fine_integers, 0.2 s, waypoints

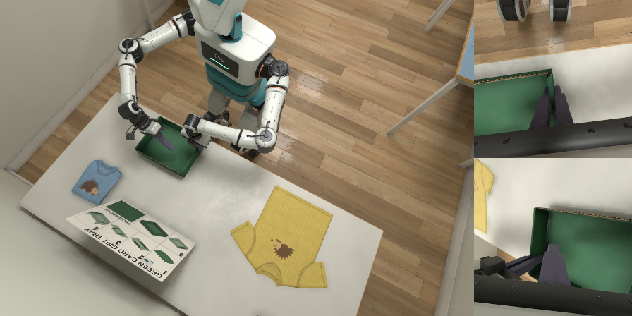R 537 12 106, -10 53 -84, 13 -83 -54, 0. L 443 95 33, 0 0 -100, -16 99 0, 9. Base. Camera 748 524 1196, -30 -20 -93, -60 80 3
53713,1167,10565,-25613,-2044,773,0,44329,9542,3318,-2508,31306,11,908,0,0,0

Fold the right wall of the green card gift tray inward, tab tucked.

54482,5485,10190,-24625,-1950,757,0,44351,9541,3235,-2513,31290,14,798,9,4,1
